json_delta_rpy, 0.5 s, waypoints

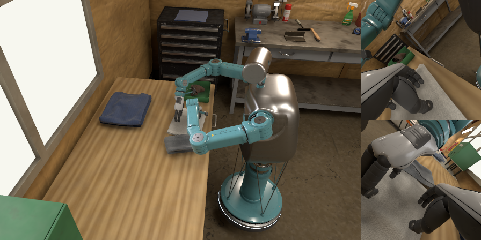R 552 -67 858, 0 0 -100, 7 100 0, 47, tips 15 16 124, 21 78 125, 4 78 125. L 434 -59 858, 0 0 -100, 7 100 0, 47, tips 15 -16 124, 21 -78 125, 4 -78 125. Base. Camera 299 1286 1979, 14 -76 -64, -98 -19 1

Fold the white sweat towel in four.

{"right": {"position": {"x": 0.2, "y": 0.0, "z": -14.2}, "rotation": {"roll": 0.0, "pitch": 0.0, "yaw": 0.4}, "thumb": {"thumb_x": -0.1, "thumb_y": 0.3, "thumb_z": 0.0}, "index": {"index_x": 0.1, "index_y": 0.4, "index_z": 0.0}, "middle": {"middle_x": 0.0, "middle_y": 0.3, "middle_z": 0.0}}, "left": {"position": {"x": 0.4, "y": -0.5, "z": -14.2}, "rotation": {"roll": 0.0, "pitch": 0.0, "yaw": 0.5}, "grip": 0.47, "thumb": {"thumb_x": -0.1, "thumb_y": -0.1, "thumb_z": 0.0}, "index": {"index_x": -0.1, "index_y": 0.1, "index_z": 0.0}, "middle": {"middle_x": 0.0, "middle_y": -0.1, "middle_z": 0.0}}, "base": {"forward": 0.0, "left": 0.2, "turn_left": 0.0}}
